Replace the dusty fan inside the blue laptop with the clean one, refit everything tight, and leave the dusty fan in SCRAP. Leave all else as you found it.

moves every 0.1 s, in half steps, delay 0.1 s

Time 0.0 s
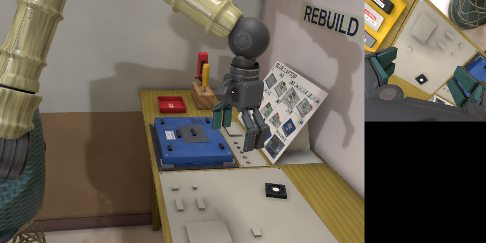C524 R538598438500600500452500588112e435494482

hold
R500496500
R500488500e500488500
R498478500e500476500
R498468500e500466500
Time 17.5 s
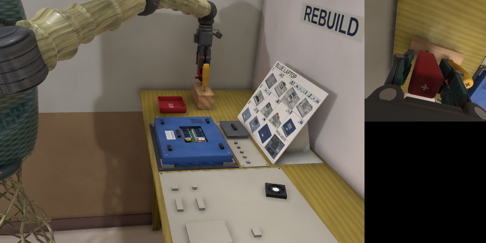C524 R533612661500600500512500401056e471534559

R500500500500500500460
R500500498500500500460
R498498499500500500460
R498498500500500500490
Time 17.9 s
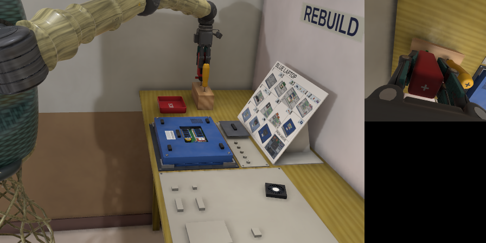C524 R533612661500600500512500401041e471533559

R500498500500500500490
R500498500500500500490
hold
hold
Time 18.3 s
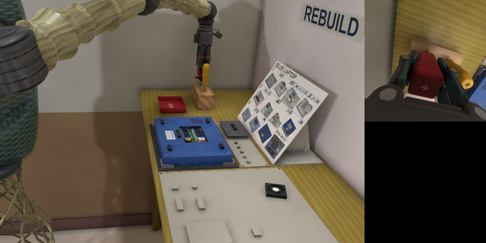C524 R533612661500600500512500401041e471533559

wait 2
R500478500
R500456498
R498430499
R497412497
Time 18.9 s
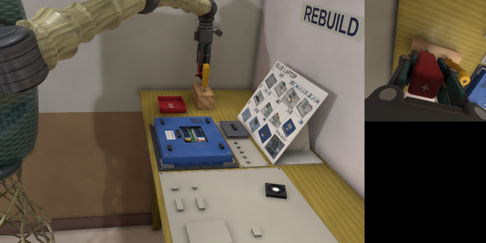C524 R533607661500600500512500401041e471529558

R495406495500502500500
R488416491498506500500e482454494
R470444478498518500500e463422490
R455470465500532500500e456390477
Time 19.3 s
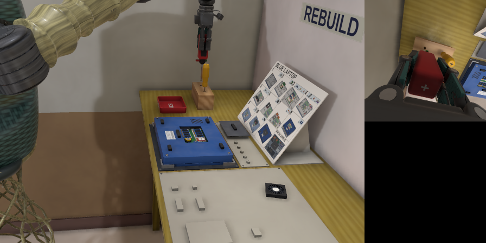C524 R531588659500600500508500400041e466516556

R444482455500538500500e463386465
R444482452500540500500e472398459
R443484448500540500500e479406454
R443486448499538502500e484418450
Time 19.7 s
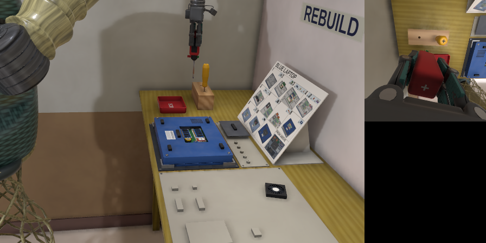C524 R519585650501600501479501402041e459493547

R445486447499538502500e485426454
R452490443500540500500e485432454
R458494442500540500500e485440454
R462494441500540502500
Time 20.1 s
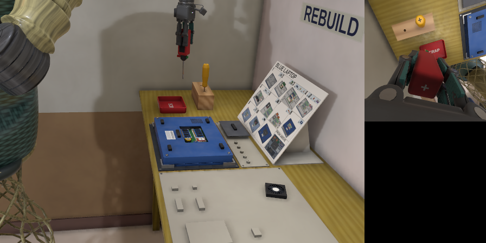C524 R507583637501600501450501413041e455477537

R465494438499540502500
R463496437498538500500e479452462
R461498437500538500500e480452459
R462498435500540502500e465456465
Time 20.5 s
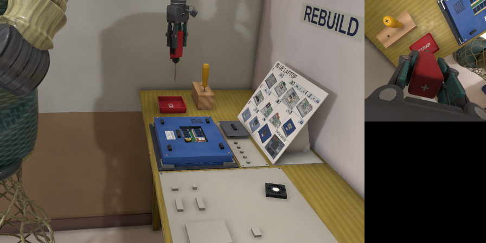C524 R499583624501600501427501432041e449466528

R464496434499540502500e471458462
R461496437498538500500e474460461
R462496435498538500500e471462462
R462498435500540500500e478464458
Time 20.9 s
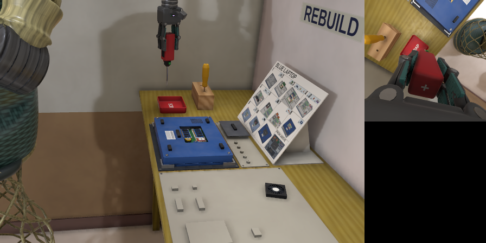C524 R491583609500600501410500457041e442456520

R463496437500540500500e472466459
R462496435499538502500e471468462
R461498437498538500500e476470460
R463498437500540500500e465470465
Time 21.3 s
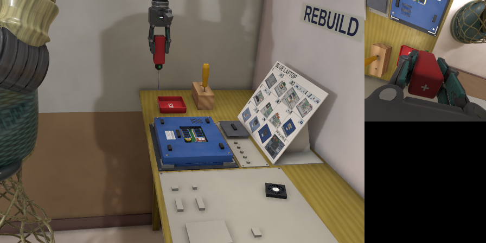C524 R482583595500600501401500487041e436449511

R465500436500540500500e458474471
R466504440500540500500e474478467
R469514446498538500500e480486478
R478526452499538502500e487492489
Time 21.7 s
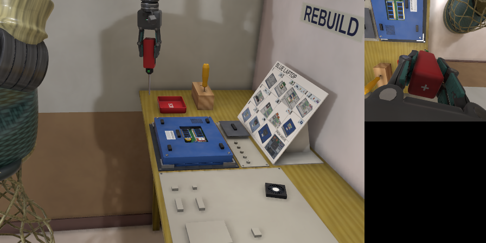C524 R474584581501600501402500518041e429444504

R484542459500540502500e502500500
R489554463500540500500e501508514
R492560465500538500500
R492562467500538500500e507518529
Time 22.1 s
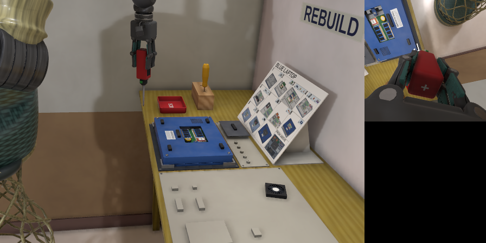C524 R471595572500600501412499547041e429445507

R493564469500538500500e519518528
R495564470500538500500e518522533
R495564468500540500500
R493562469500540500500
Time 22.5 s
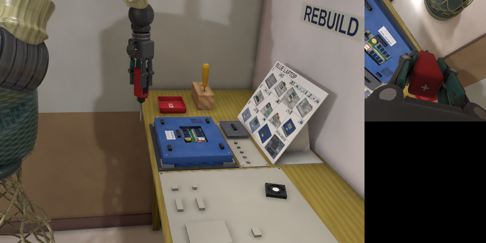C524 R470610565500600501430499571041e432450514

R493562469500538500500
R494564466500540500500e534530531
R497564468500540500500e540532530
R495564468500538500500
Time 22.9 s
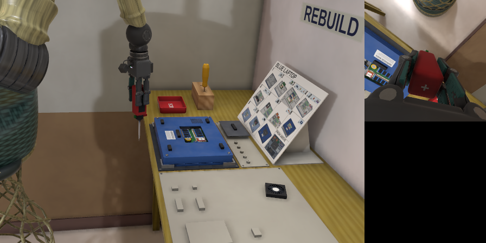C524 R469625558500600501455499589041e439457522

R493558471500536500500
R492552475500532500500
R495538481500524500500
R499524486500516500500
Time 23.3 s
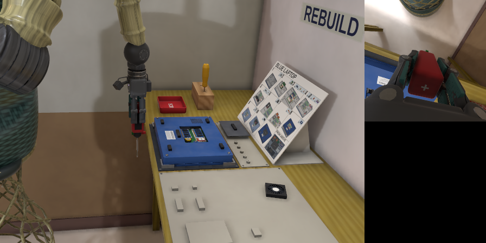C524 R468638552501600501479499598041e445464529

R498510492500508500500
hold
hold
hold
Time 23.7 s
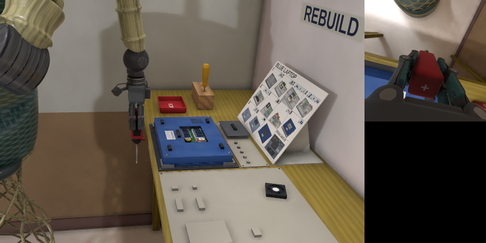C524 R468640550501600501485499599041e447465529

R509500502
R515502503
R515502503
R513500503
